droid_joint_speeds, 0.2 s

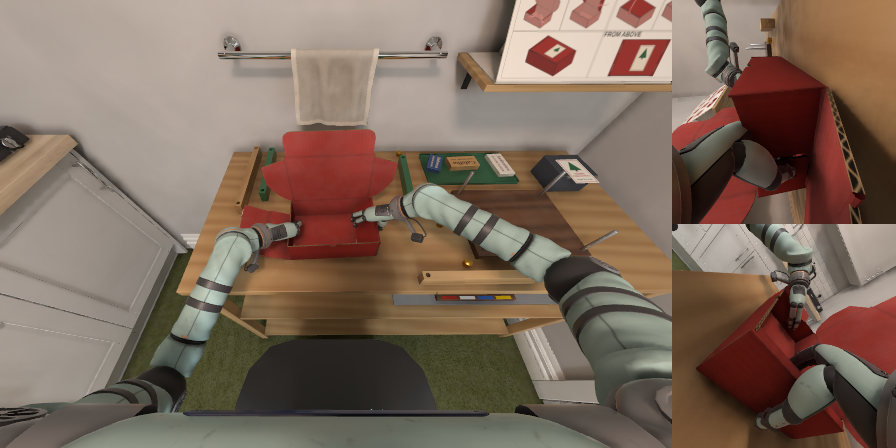R joints 44 44 -50 91 98 -52 -37, 489 -92 33, 19 15 -97, 13 97 18, 59, tips 13 4 106, 17 73 105, 4 77 105. L joints 9 16 -12 105 62 -54 -72, 494 130 29, 74 -3 -67, -12 98 -18, 0, tips 9 -33 103, 18 -41 104, 4 -44 106. Torso joints 285. Base. Head 0 50. Camera 110 0 583, 58 0 -82, 0 -100 0

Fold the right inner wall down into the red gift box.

[0.09, -0.06, -0.05, -0.17, 0.20, -0.22, -0.37, 0.32, 0.000, 0.012, 0.001, -0.001, -0.006, 0.001, 0.000, -0.007, 0.000, 0.00, 0.00, 0.00, 0.00, 0.00, 0.00, 0.00, 1.00, 0.000, 0.000, 0.000, 0.000, 0.000, 0.000, 0.000, 0.000, 0.000, 0.000, 0.000, 0.000, 0.00, 0.00, 0.00]
